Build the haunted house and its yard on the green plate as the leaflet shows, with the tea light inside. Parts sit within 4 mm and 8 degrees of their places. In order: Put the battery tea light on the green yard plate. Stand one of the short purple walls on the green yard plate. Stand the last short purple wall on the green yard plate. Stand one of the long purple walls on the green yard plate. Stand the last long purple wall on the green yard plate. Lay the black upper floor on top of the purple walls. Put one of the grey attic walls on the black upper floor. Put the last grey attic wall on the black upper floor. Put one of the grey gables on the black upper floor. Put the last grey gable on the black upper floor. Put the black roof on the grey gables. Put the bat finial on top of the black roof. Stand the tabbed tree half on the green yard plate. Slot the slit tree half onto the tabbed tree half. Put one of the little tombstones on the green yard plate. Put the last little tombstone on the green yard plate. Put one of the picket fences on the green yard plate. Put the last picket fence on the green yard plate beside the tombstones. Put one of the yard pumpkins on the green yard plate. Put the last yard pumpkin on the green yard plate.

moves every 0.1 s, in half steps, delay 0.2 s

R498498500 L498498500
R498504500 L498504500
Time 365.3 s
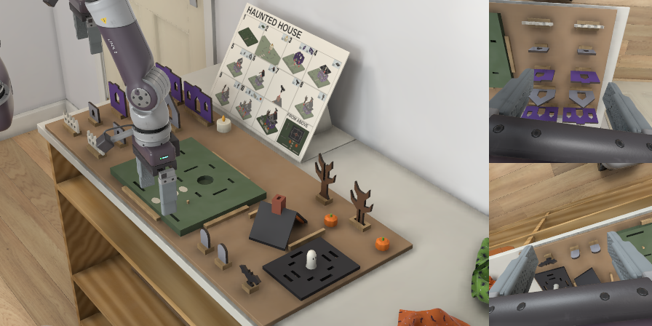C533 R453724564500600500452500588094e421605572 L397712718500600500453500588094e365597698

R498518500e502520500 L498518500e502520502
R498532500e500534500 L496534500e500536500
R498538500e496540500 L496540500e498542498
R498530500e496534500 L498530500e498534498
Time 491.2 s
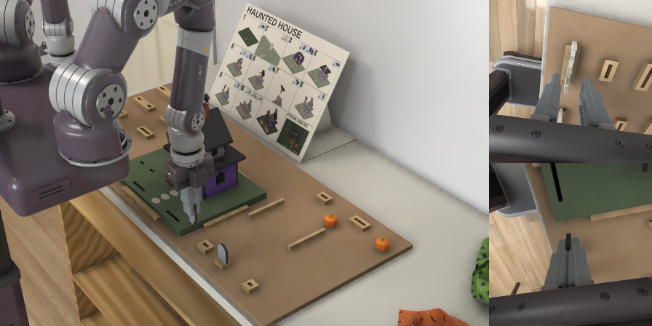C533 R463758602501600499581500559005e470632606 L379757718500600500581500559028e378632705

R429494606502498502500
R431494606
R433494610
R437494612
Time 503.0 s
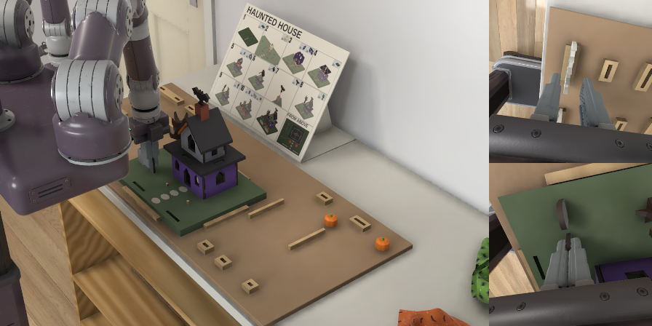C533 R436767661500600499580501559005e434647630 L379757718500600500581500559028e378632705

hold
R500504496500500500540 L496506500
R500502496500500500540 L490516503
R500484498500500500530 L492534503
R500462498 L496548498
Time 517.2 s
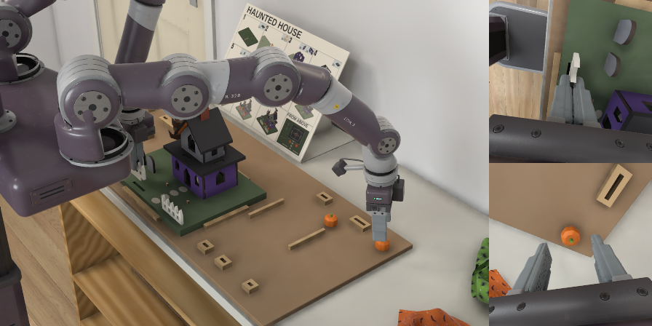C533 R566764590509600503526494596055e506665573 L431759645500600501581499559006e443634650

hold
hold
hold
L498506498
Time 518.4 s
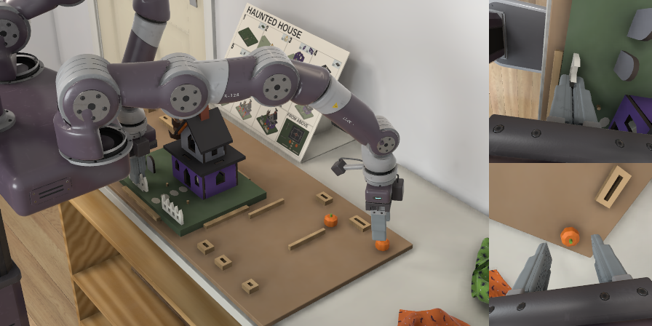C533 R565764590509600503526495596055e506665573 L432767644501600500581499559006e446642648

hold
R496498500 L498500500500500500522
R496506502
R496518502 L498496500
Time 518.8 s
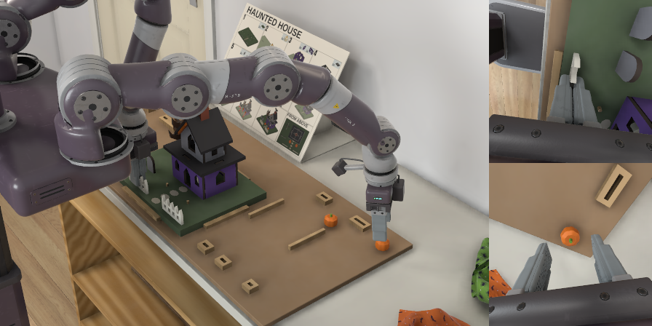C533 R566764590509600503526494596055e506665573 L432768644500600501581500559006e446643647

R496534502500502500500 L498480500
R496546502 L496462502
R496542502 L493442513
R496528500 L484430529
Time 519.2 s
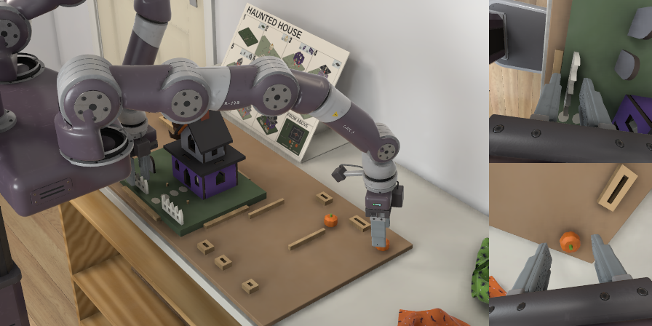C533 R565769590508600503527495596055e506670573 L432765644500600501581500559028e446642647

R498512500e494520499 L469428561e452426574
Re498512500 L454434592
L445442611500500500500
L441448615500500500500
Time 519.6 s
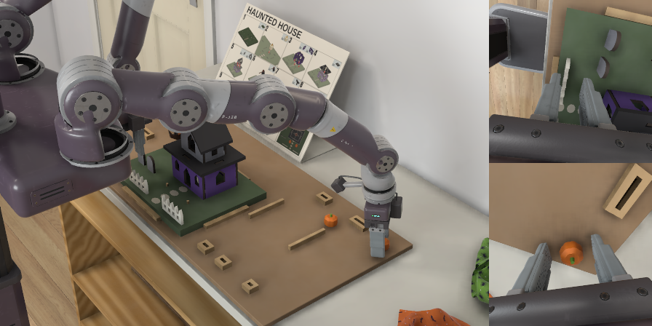C533 R565775590509600503527494596055e505679573 L428752653500600500581500559028e439628655

L439452615
L440452617
L442454617
L443454615
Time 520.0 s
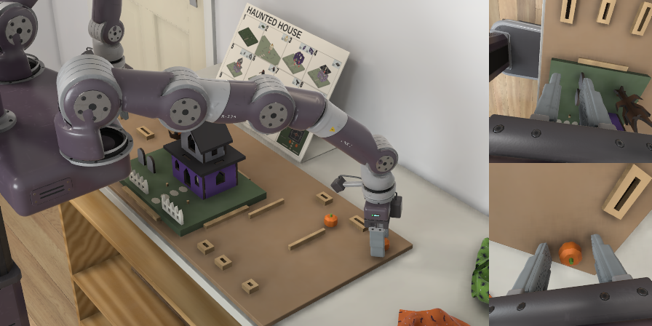C533 R565775591509600503527495596055e504679573 L416741677501600500581500559028e418616676

L445456613
L449458607
L459466584
L470478553
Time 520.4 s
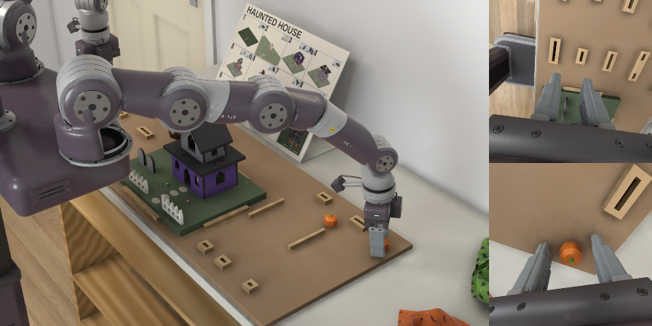C533 R565775591509600503527495596055e504679573 L405732700501600500581500559028e399608684

L484488525
hold
L498498500
hold
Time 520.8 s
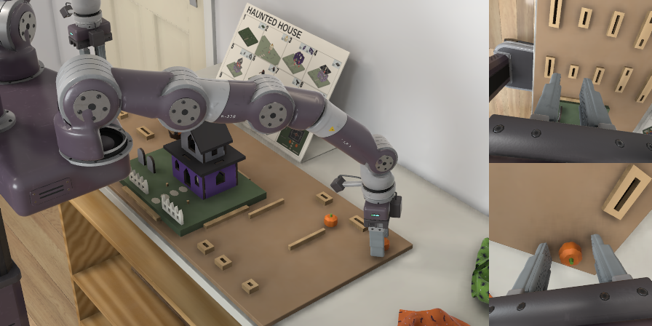C533 R565775591509600503527495596055e504679573 L400728710500600500581500559028e391607685

hold
hold
R496496498
hold
hold
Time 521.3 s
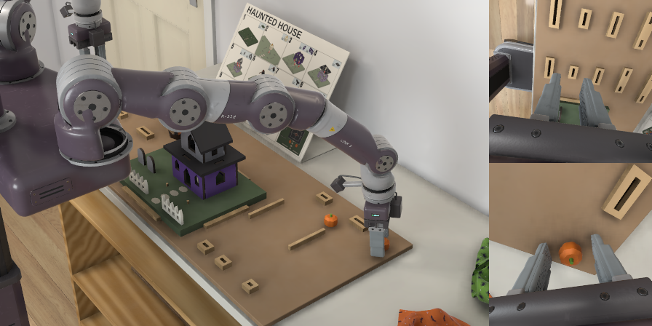C533 R565775591509600503527495596055e504679573 L400728710500600501581500559028e391607685

hold
R500500498
R502500498
hold
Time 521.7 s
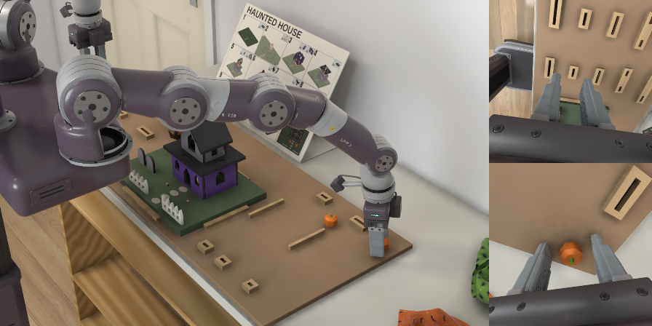C533 R565774591509600503527495596055e505678573 L400728710500600501581500559028e391607685

hold
hold
R498498498500500500471
hold
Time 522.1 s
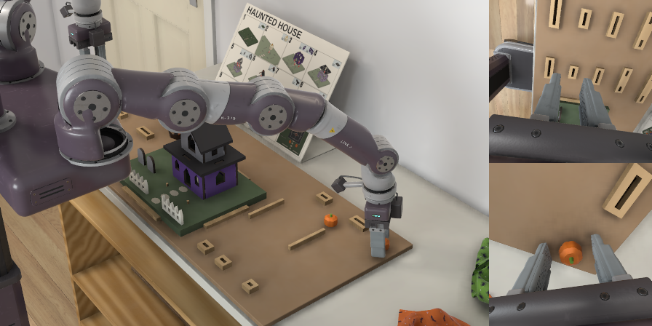C533 R566775591509600503527495596055e504680573 L400728710500600501581500559028e391607685

hold
hold
R496494500
R496480498500500500493
R494462499500500500504
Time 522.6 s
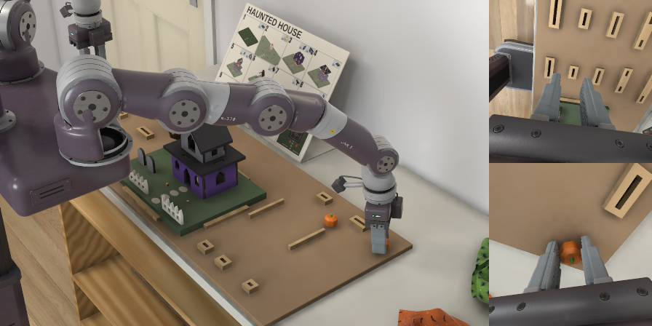C533 R566775590509600503527495596030e504680573 L400728710500600501581500559028e391607685

R474444506500494500500
R445434517500488500500
R408438526498480500500
R382450534498474502500
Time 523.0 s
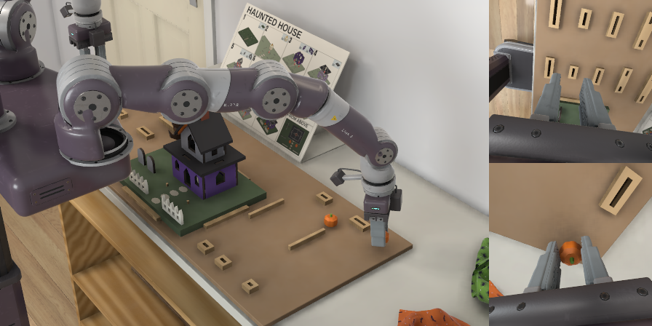C533 R564769591509600503525494597030e506668574 L400728710500600501581500559028e391607685

R368462535498468502500
R364468533498466502500
R364472530498464502500
R364474526498462502500
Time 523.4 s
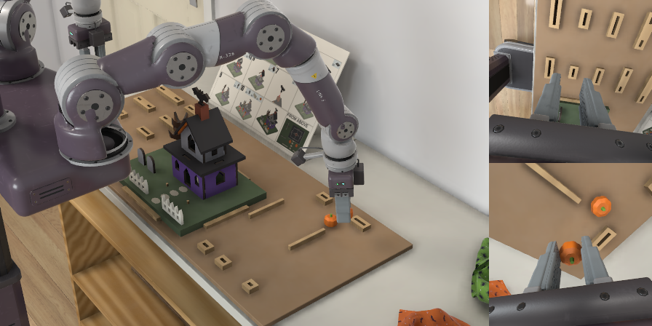C533 R543758597510599504509495600030e502642581 L400728710500600501581500559028e391607685

R361476522498460502500
R363476520498460502500
R363476522498460502500
R361474524500462502500
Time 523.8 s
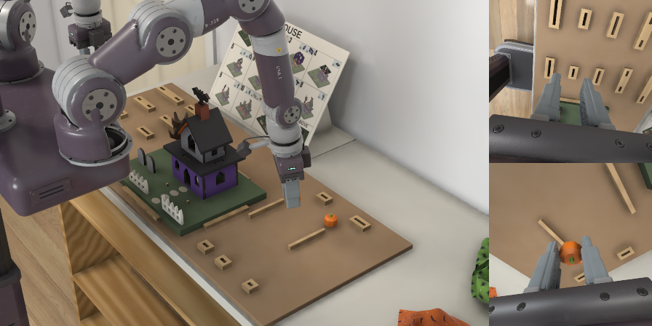C533 R515753602509599505482497598030e492629589 L400728710500600501581500559028e391607685

R362474532500464502500
R367474541502466502500
R378476556502470502500
R391482567502476504500
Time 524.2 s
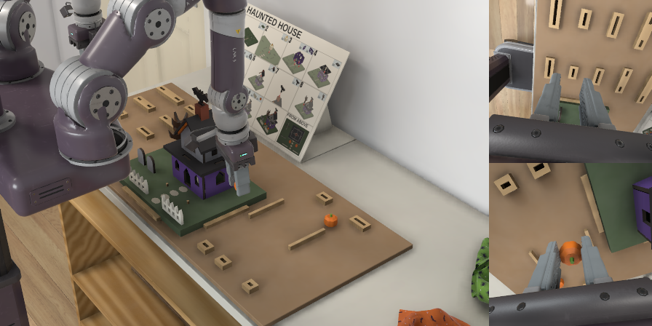C533 R487747607507600506457498590030e479621599 L400728710500600501581500559028e391607685

R413508567502484504500
R437542558502490504500
R461582539502496504500
R478604522
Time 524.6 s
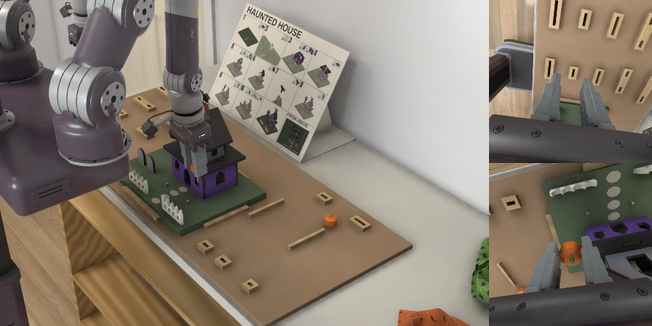C533 R465745620506600508442497582030e460618611 L400728710500600501581500559028e391607685

R489590509
R496560500
R498528498
R498510496
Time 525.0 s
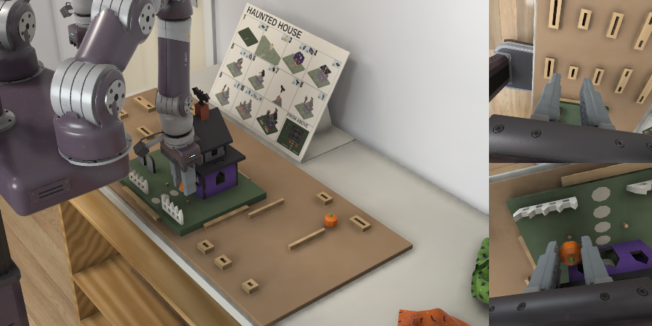C533 R459763626504600508441496581030e458636621 L400728711500600501581500559028e392607685

hold
hold
hold
hold
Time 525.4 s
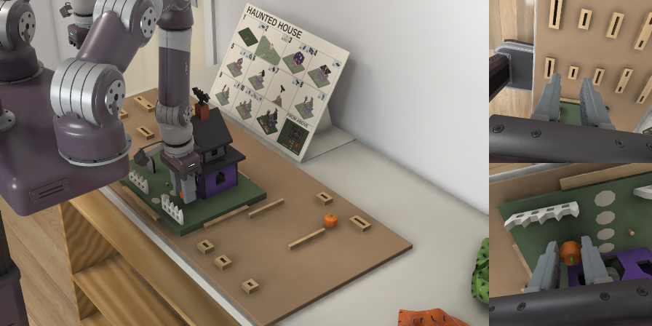C533 R459767626504600509441495580030e458640622 L400728710500600500581500559028e391607685

R502498498
R502500498
R502500498
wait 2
R500502496
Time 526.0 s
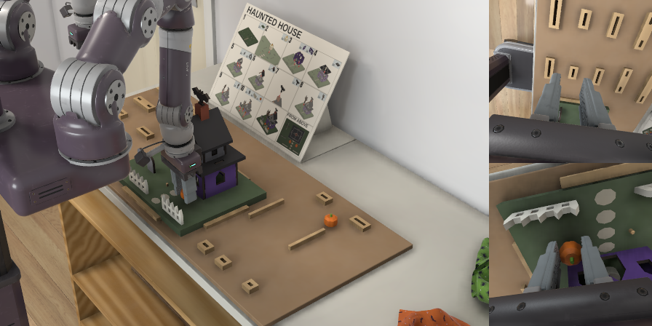C533 R460767626504600509441495580030e459640622 L400728710500600500581500559028e391607685

R500504496
R500510496
R500512496
R500514496
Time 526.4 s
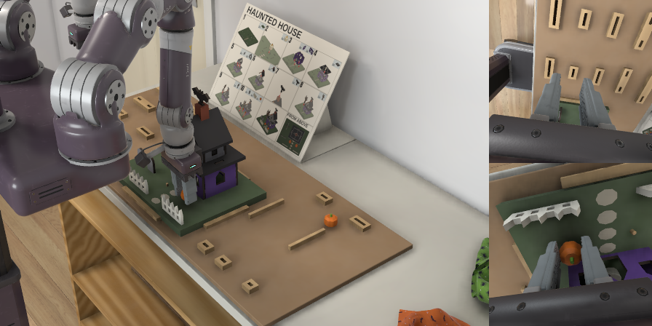C533 R460767626504600509441495580030e459640622 L400728710500600500581500559028e391607685

R500512498
R500508498
hold
hold
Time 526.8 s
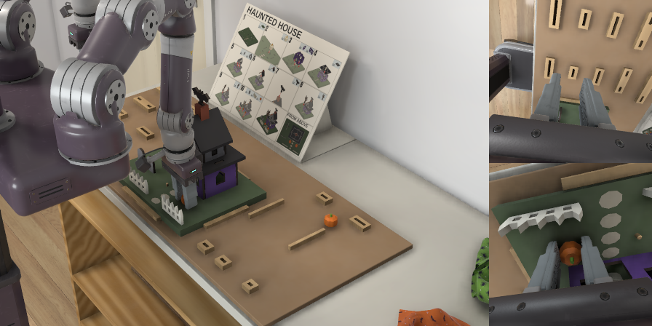C533 R460771626504600509441495580030e459643623 L400728710500600501581500559028e391607685

R498500496500500500525
hold
hold
hold
R500490498
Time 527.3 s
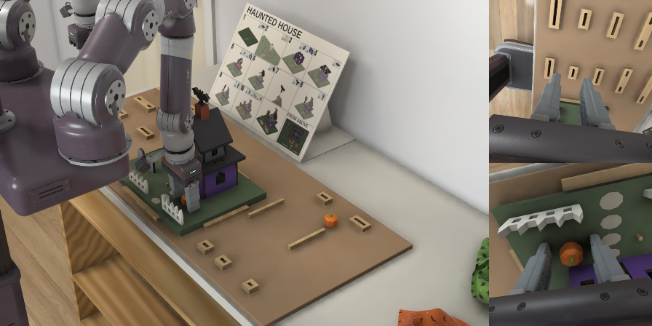C533 R459771625504600509441496581055e459644623 L400728710500600500581500559028e391607685

R500476498
R502450498
R505420494
R516410477
